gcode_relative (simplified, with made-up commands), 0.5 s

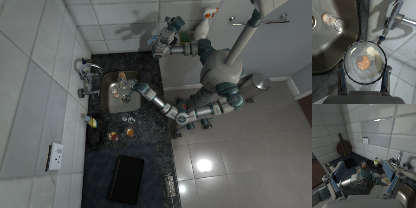R 469 -129 485, 83 55 -7, 55 -83 -5, 96. L 690 -183 155, 55 -72 -43, 50 -13 86, 63. Camera 664 432 1099, -15 -36 -92, -95 30 4

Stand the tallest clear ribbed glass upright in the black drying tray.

T1 G91 G1 X0.1 Y0.3 Z0.0
T2 G91 G1 X11.5 Y78.0 Z46.6 A17.1 B-9.2 C-8.7 S54.1
